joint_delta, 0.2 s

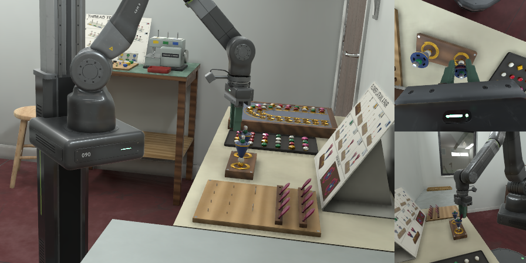R joints -59 37 100 0 44 171, 337 335 107, 0 0 -100, -93 37 0, 23. Torso joints 462. Base. Camera 1569 -739 538, -77 58 -27, 59 81 6

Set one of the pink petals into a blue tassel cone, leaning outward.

R499500500500500501495 B500500500
